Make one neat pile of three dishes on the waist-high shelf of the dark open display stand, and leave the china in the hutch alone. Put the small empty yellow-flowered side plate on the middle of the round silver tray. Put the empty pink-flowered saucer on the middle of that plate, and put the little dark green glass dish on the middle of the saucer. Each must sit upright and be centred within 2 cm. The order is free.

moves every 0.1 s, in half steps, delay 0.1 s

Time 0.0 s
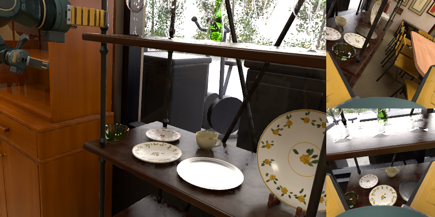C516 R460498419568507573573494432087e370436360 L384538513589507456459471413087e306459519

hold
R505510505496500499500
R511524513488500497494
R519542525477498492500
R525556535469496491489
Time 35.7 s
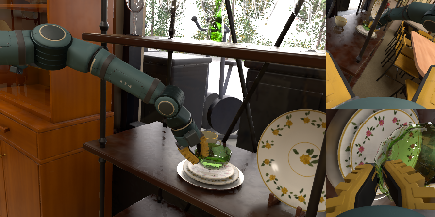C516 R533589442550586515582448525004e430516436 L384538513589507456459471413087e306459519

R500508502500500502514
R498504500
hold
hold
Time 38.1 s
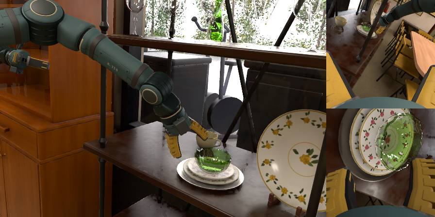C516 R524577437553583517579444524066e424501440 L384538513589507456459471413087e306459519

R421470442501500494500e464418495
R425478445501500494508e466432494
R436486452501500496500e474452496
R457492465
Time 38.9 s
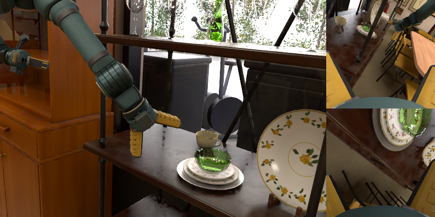C516 R503570421557580518576440524087e414479439 L384538513589507456459471413087e306459519

hold
hold
hold
hold
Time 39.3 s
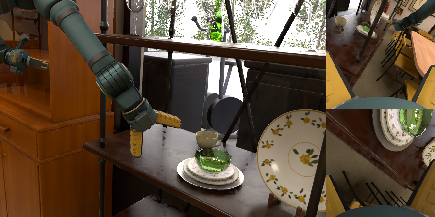C516 R503570421557580518576440524087e414479439 L384538513589507456459471413087e306459519

hold
hold
hold
hold
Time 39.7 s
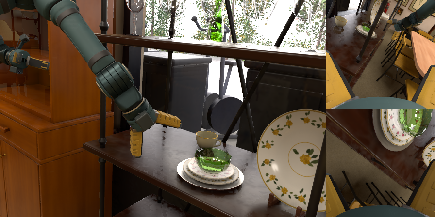C516 R503570421557580518576440524087e414479439 L384538513589507456459471413087e306459519

hold
hold
hold
hold
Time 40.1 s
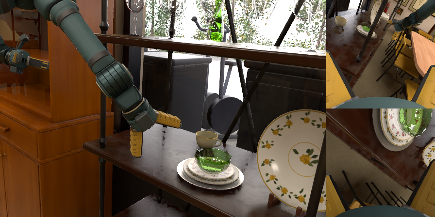C516 R503570421557580518576440524087e414479439 L384538513589507456459471413087e306459519

done
